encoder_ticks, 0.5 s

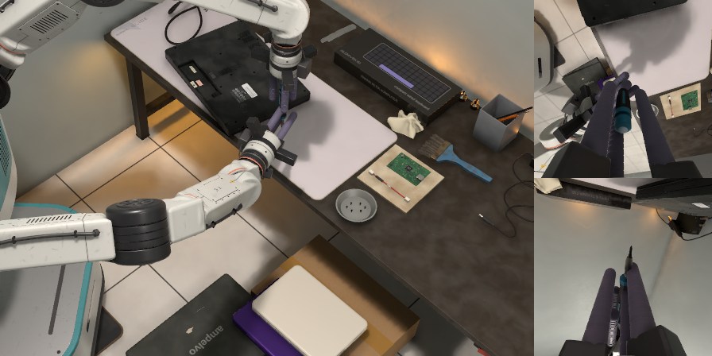R joints 97 -2 48 73 125 -43 -44, 707 293 152, 43 90 0, -53 25 -81, 21. L joints 137 -4 -13 77 36 -73 -49, 699 289 198, 0 -3 -100, 81 58 -2, 35. Torso joints 313. Camera 648 -1043 1582, 1 62 -78, 100 2 3
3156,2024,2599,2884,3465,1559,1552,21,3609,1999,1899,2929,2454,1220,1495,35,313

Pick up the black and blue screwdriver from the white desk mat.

3156,2024,2599,2884,3465,1559,1552,0,3608,2000,1898,2928,2453,1220,1495,0,313
